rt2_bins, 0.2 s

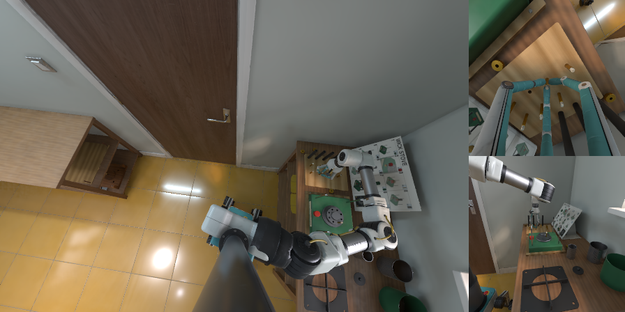R 541 -398 51, 0 0 -100, 80 61 0, 8, tips 0 -10 199, 9 6 199, -9 5 199. Base. Camera 33 11 1138, 34 15 -93, 39 -92 -1

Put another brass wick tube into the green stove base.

0 128 128 128 128 128 128 255 128 130 128 126 126 128 129 128 128 128 128 128
